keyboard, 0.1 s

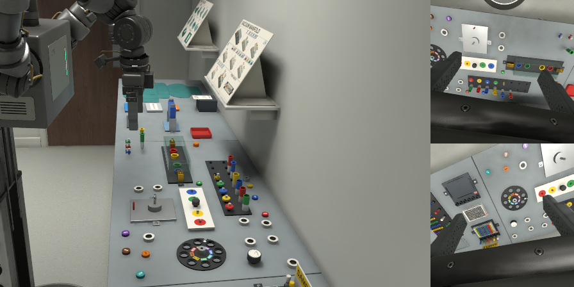R -173 358 994, 2 100 3, -6 -3 100, 110. L -298 305 1387, 0 100 0, -8 0 100, 110. Base. Camera 808, 3 39 92, 100 -7 0

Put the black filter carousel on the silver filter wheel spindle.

R> d3 s8 i1 e1 l2
